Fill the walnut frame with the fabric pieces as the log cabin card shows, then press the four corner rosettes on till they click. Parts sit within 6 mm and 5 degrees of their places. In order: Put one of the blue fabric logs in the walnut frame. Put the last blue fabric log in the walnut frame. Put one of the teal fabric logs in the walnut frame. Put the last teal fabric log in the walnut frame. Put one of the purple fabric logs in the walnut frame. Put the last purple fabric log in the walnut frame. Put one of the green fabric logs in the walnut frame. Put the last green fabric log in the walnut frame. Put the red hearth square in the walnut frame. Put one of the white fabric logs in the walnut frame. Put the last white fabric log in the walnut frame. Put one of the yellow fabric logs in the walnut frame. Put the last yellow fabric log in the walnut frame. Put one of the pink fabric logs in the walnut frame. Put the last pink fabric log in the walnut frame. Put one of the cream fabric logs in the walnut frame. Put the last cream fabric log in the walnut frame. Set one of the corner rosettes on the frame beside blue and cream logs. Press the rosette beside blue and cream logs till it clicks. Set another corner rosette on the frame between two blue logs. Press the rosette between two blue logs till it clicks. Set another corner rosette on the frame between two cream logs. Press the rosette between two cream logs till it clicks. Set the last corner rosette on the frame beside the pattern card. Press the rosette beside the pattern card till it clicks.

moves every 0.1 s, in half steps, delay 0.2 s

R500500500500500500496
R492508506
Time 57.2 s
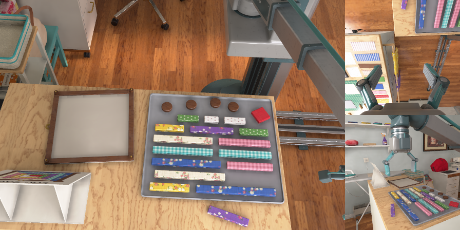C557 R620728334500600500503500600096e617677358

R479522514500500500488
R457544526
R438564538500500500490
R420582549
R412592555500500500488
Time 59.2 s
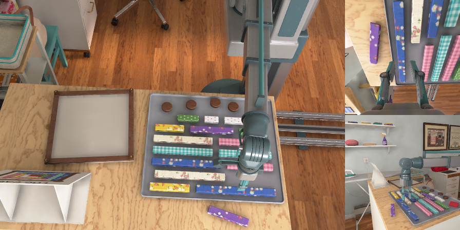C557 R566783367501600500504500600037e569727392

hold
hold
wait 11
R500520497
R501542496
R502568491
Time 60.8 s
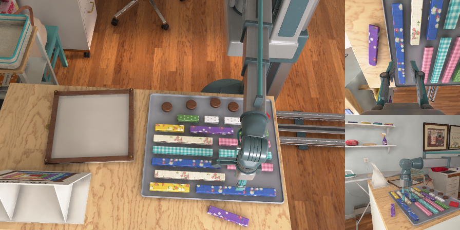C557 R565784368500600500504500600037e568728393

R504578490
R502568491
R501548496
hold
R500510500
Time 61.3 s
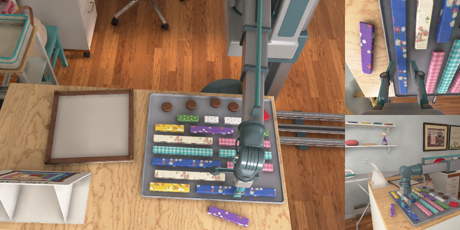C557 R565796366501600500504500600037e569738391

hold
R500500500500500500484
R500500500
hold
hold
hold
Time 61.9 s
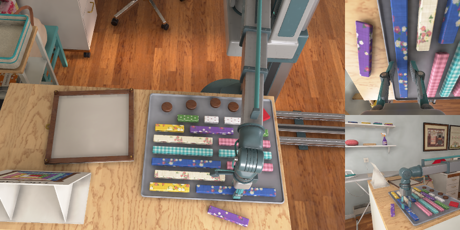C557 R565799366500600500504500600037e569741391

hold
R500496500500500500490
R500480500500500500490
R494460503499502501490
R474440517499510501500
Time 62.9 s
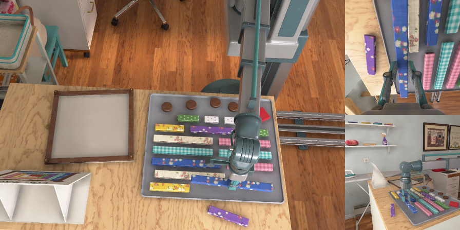C557 R559788371500600500513500599026e563732395

R379504580501550501500
R378506581501550501500
R378506581500550500500
R378506581500550500500
R378506581500550500500
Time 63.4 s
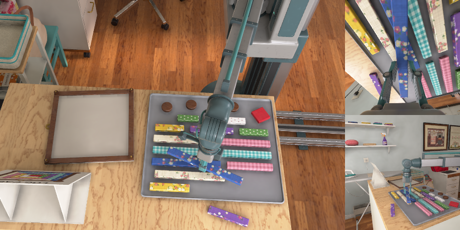C557 R538787385500600500543500590026e543731410

R379506580501550501500
R379506580501550501500
R379506580501550501500
R378506581501550501500
R378506581500550500500
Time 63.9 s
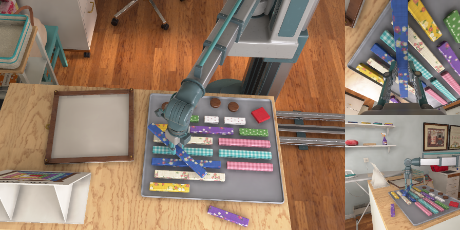C557 R511789402500600500573500568026e522732424

R378506581500550500500
R378506581500550500500
R378506581501550501500
R382506579501548501500
R392506572501544501500
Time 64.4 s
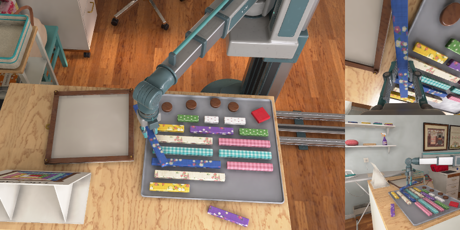C557 R486790418501600500592499539026e501733439

R405506563500538503500
R431504546500528503500
R458502529501518501500
R479500514
R492500506500504500500
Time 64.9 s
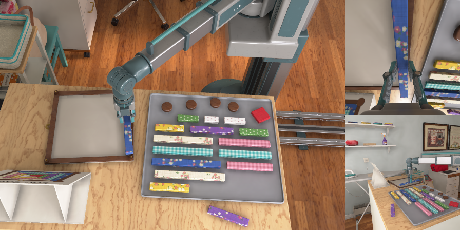C557 R465791432500600500600500510026e483734450

hold
hold
hold
hold
hold
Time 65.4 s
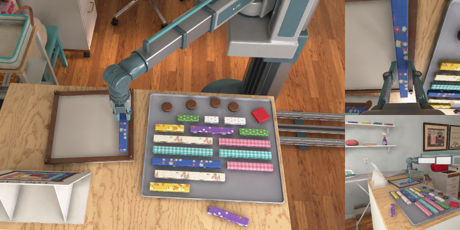C557 R463791434500600500600500506026e481734452

R501514499503500500500
R503526497506500500500
R503532497
R501526496
R501518496
R501512496
R501510499497500500500
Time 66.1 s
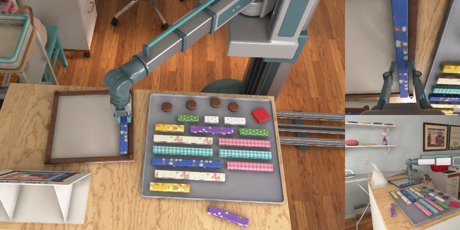C557 R463795434500600502600500506026e481738450

R503510500
R504510501
R506508500497500500500
hold
hold
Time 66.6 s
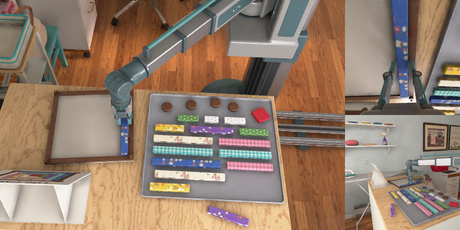C557 R464798433500600501600500506026e481740450

hold
R503502500500498500510
hold
hold
R501500499501500499500
R500496500
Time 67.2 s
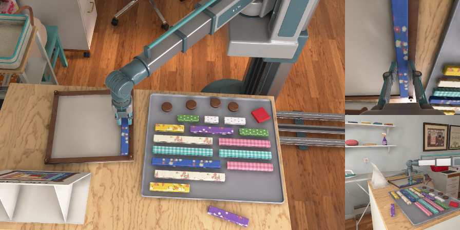C557 R464798433500600499600500506028e482740451

R503478497500498500500
R508458494500494500500
R527446482500480500500
R545450468500468500500
R562466456500456500500
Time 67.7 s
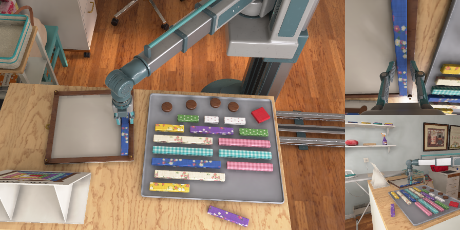C557 R465796433500600500600500507036e482738451

R570484450500450500500
R573498450500448500500
R574504448500448500500
R573506450500448500500
R572506447500446500500
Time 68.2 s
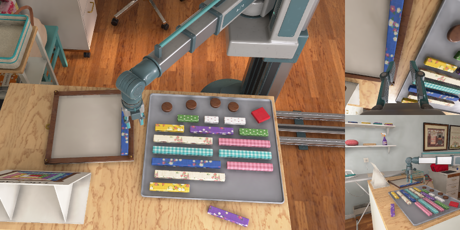C557 R476789425500600500594500535036e492732444

R572506447500446500500
R572506447500448500500
R574506448501448499500
R573506450501448499500
R573504450500448497500
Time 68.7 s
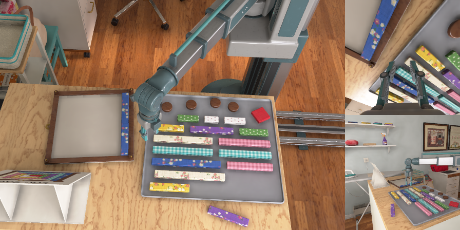C557 R490790415499600500575500566036e505733435

R574504448499448499500
R574504448499446499500
R574506448500446500500
R574506448500446500500
R571506448500448500500
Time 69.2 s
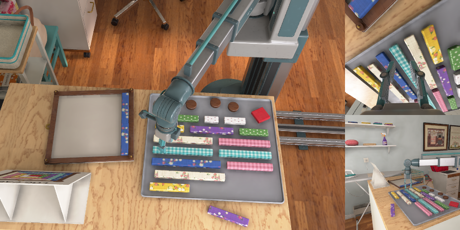C557 R505791404500600500546500589036e517734426

R567504453499452499500
R559504459499458499500
R544502470500470500500
R529502480500480500500
hold
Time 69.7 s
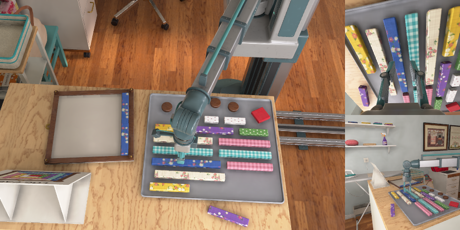C557 R519792394500600500513500599036e529735417

hold
R501500499
hold
hold
hold
hold
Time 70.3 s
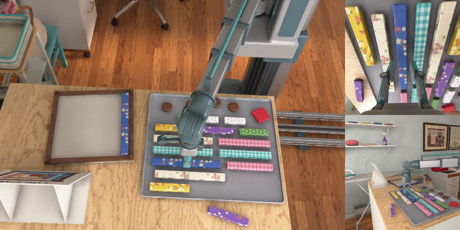C557 R523793392500600500504500600036e532735415

R500518500
R500534500
R500540500
R499532499
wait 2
R500502500
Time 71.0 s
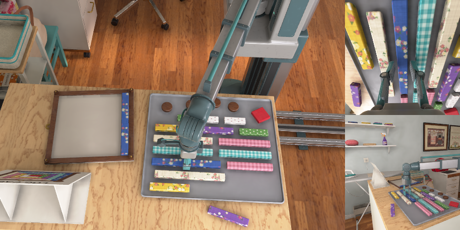C557 R523798392500600500504500600036e532740415

R500500500500500500484
hold
hold
hold
hold
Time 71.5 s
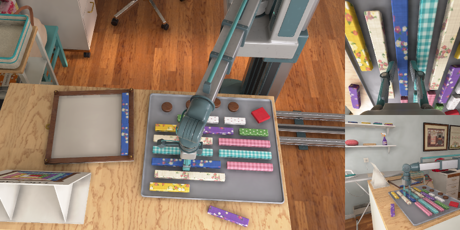C557 R522799392500600500504500600036e532741415

hold
R500496500500500500490
R500478500500500500490
R494458500500500500490
R465438503500498500500
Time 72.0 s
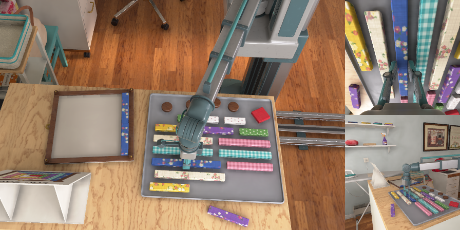C557 R522798392500600500504500600026e532741415

R428434508
R390450511500496500500
R369472513
R355492514500496500500
R349502514500496500500
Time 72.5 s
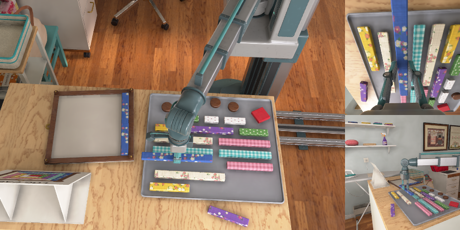C557 R514788393500600500503500600026e524732415

R348506516500494500500
R348508516
R349508514501494501500
R349510514
R349510514501496501500
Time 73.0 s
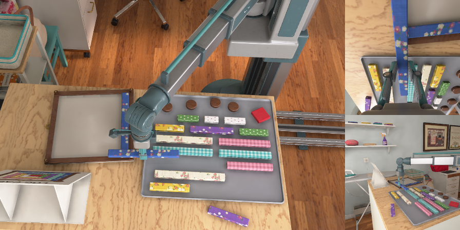C557 R481788396501600500500500600026e497731416

R348510516499496501500
R348508516499496501500
R349508514499494501500
R362508512
R379508512500496500500
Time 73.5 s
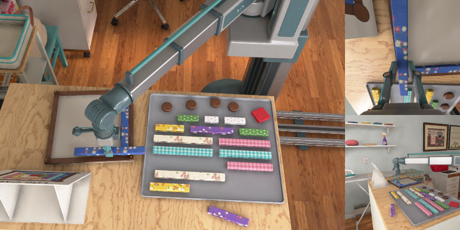C557 R451790399500600500496500600026e470733418

R413506510
R444502506
R472500504
hold
hold
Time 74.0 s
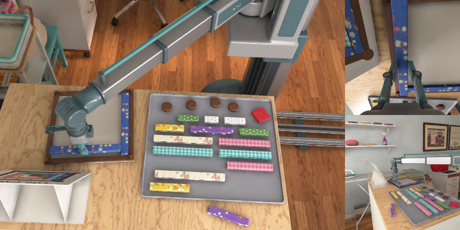C557 R431791401501600500494500600026e449734418

hold
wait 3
R501512499
R504524498
R506532497
R507530495
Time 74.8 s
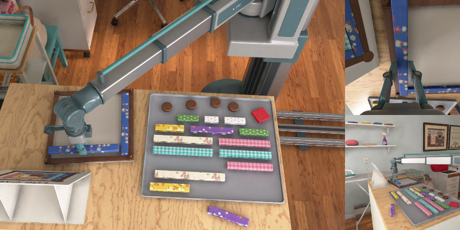C557 R430792401500600500494500600026e447734419

R505526494
R504522493
R503516494
hold
hold
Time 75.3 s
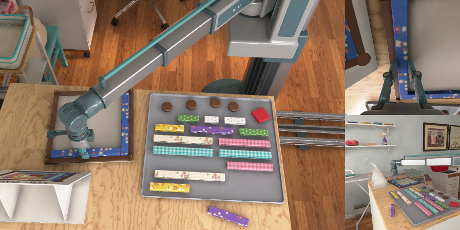C557 R431798400500600500494500600026e448740418

hold
R501502499500500500510
hold
hold
hold
R501488501
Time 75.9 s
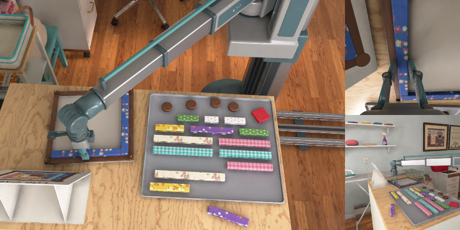C557 R431798400500600500494500600034e449741417

R504472501
R526456502
R560448503500502500500
R596456504
R622472505500504500500
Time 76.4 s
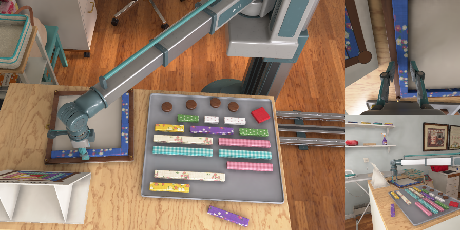C557 R432795400500600500494500600036e450738417

R636490508500504500500
R641500509500506500500
R642504507
R642506507500504500500
R643508506500504500500
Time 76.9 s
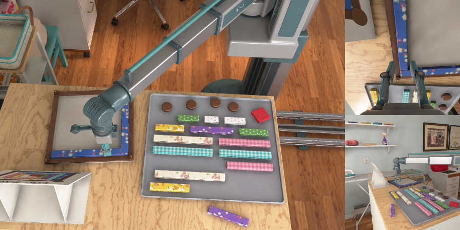C557 R455790401500600500496500600036e471733420

R643508509500506500500
R643508509
R643506509501504499500
R642506507500504497500
R642506507500504497500
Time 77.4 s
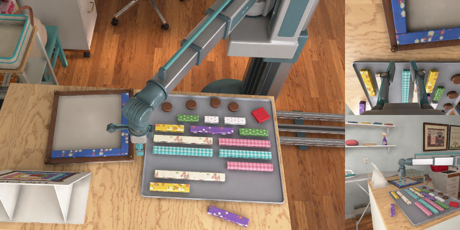C557 R484791402499600500500500600036e498734423

R633506508499506499500
R621506507
R595506505500504500500
R562504503
R534502501
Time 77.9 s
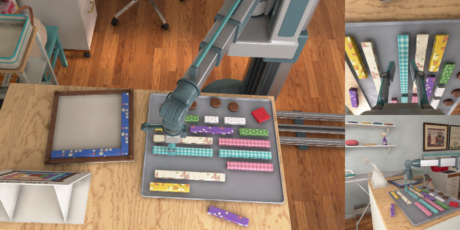C557 R511792403500600500503500600036e523735426

hold
hold
hold
hold
R500500500
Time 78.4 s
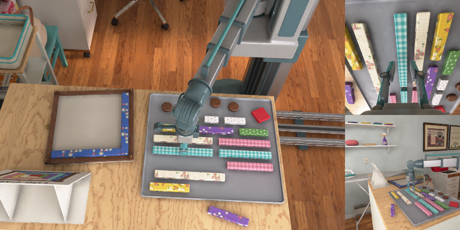C557 R519793404500600500504500600036e530736427

hold
hold
R500516500
R500532500
R500536500
R500530500
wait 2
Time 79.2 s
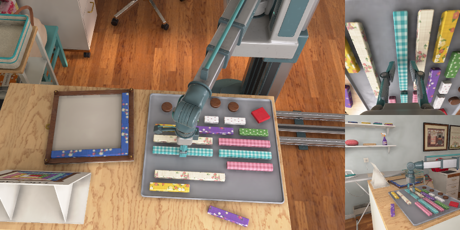C557 R519797404500600500504500600036e530739426

hold
R500500500500500500484
hold
hold
hold
hold
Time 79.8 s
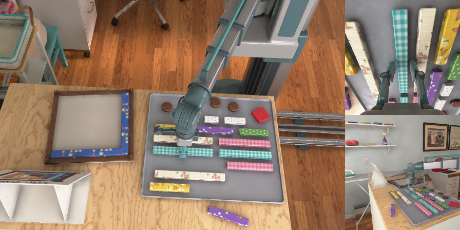C557 R519798404500600500504500600036e530740427

hold
R500498500500500500490
R500480500500500500490
R497460503500502500490
R482440511500512500500
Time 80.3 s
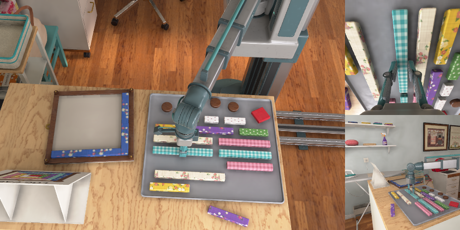C557 R519798404500600500504500600026e530740427

R464434519500524500500
R445448525500536500500
R435470530500544500500
R427490533500548500500
R425500535500548500500
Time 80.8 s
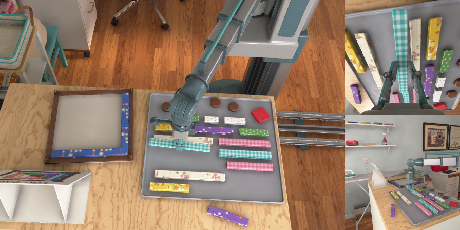C557 R516789406500600500511500599026e526732429

R424504536500550500500
R425504535500550500500
R425504535501550501500
R425506535501550501500
R425506535501550501500
